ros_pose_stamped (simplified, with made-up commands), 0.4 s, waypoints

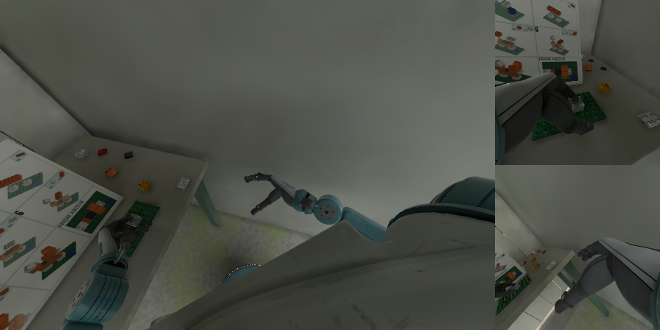R 354 -140 77, 24 91 -34, 96 -27 -5, 96, tips 15 -12 123, 21 106 124, 4 106 125. L 435 211 40, 57 -47 -67, -65 -76 -1, 34, tips 16 -13 125, 13 -80 126, 6 -43 74. Base. Camera 151 -31 558, 53 -25 -81, -43 -90 0
right_pose: {position: {x: 0.3538, y: -0.1399, z: 0.0769}, orientation: {x: -0.660, y: -0.481, z: -0.447, w: 0.363}}
right_gripper: {position: 0.0960}
right_thumb: {thumb_x: 0.0150, thumb_y: -0.0120, thumb_z: 0.1231}
right_index: {index_x: 0.0212, index_y: 0.1056, index_z: 0.1243}
right_middle: {middle_x: 0.0040, middle_y: 0.1063, middle_z: 0.1253}
left_pose: {position: {x: 0.4345, y: 0.2108, z: 0.0397}, orientation: {x: 0.857, y: -0.319, z: 0.381, w: 0.134}}
left_gripper: {position: 0.0340}
left_thumb: {thumb_x: 0.0156, thumb_y: -0.0125, thumb_z: 0.1246}
left_index: {index_x: 0.0131, index_y: -0.0798, index_z: 0.1255}
left_middle: {middle_x: 0.0059, middle_y: -0.0434, middle_z: 0.0741}
base: {forward: 0.0000, left: 0.0000, turn_left: 0.000}

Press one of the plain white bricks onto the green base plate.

right_pose: {position: {x: 0.3541, y: -0.1396, z: 0.0767}, orientation: {x: -0.661, y: -0.481, z: -0.447, w: 0.363}}
left_pose: {position: {x: 0.4339, y: 0.2112, z: 0.0379}, orientation: {x: 0.861, y: -0.315, z: 0.375, w: 0.138}}
left_gripper: {position: 0.0365}
left_thumb: {thumb_x: 0.0157, thumb_y: -0.0127, thumb_z: 0.1246}
left_index: {index_x: 0.0121, index_y: -0.0852, index_z: 0.1256}
left_middle: {middle_x: 0.0057, middle_y: -0.0435, middle_z: 0.0736}
